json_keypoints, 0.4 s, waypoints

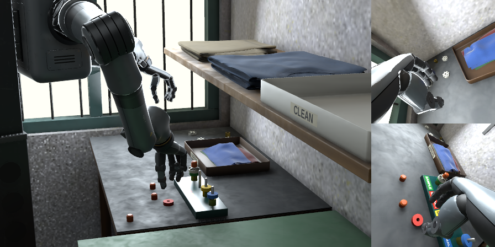R 281 -275 75, 0 0 -100, 86 52 0, 46, tips 17 15 124, 26 78 125, 6 78 124, -13 40 66. L 532 211 190, 4 -1 -100, -100 8 -4, 35, tips 17 -21 124, 26 -72 125, 6 -73 124, -15 -73 121. Base. Camera -443 -1588 633, 49 83 -26, 86 -51 -1
{"right": {"points": [280.4, -275.1, 194.6, 252.6, -292.3, 74.4, 309.3, -258.2, 74.7], "thumb": [16.5, 15.2, 123.7], "index": [26.4, 77.9, 124.6], "middle": [5.6, 77.9, 124.3], "ring": [-13.1, 40.1, 66.4]}, "left": {"points": [527.2, 212.3, 309.5, 504.9, 213.6, 188.4, 560.1, 209.2, 190.8], "thumb": [16.9, -20.6, 123.8], "index": [25.8, -72.3, 124.6], "middle": [5.6, -72.7, 124.4], "ring": [-14.9, -73.2, 121.4]}, "base": [0.0, 0.0, 0.000]}

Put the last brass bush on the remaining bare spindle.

{"right": {"points": [271.2, -269.6, 160.5, 244.8, -289.3, 40.4, 298.9, -250.2, 40.6], "thumb": [16.6, 14.4, 123.7], "index": [26.0, 77.4, 124.6], "middle": [5.6, 77.9, 124.2], "ring": [-13.4, 40.8, 65.8]}, "left": {"points": [527.0, 212.4, 309.5, 504.7, 213.6, 188.4, 559.8, 209.3, 190.8], "thumb": [17.0, -20.5, 123.8], "index": [25.8, -72.4, 124.5], "middle": [5.6, -72.3, 124.4], "ring": [-14.9, -72.8, 121.4]}}
